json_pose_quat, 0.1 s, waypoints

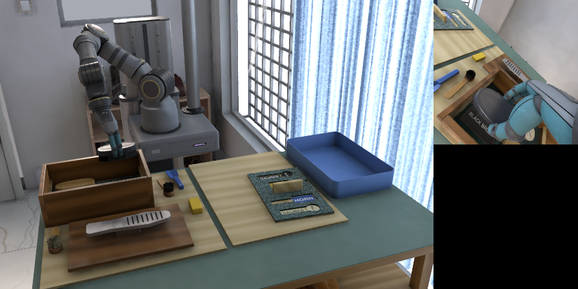R 355 -180 147, -15 11 -98, 99 3 -15, 43, tips 13 11 104, 18 66 105, 4 66 105. Base. Camera 1516 -239 659, -87 27 -41, 31 95 -3
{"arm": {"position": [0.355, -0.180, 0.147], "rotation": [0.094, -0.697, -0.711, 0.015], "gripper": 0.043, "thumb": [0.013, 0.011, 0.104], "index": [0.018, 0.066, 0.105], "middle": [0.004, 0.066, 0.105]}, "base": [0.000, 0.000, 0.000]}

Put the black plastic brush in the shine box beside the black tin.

{"arm": {"position": [0.354, -0.188, 0.111], "rotation": [0.090, -0.705, -0.703, 0.017], "gripper": 0.028, "thumb": [0.014, 0.024, 0.103], "index": [0.017, 0.057, 0.104], "middle": [0.004, 0.061, 0.104]}, "base": [0.001, 0.001, 0.001]}
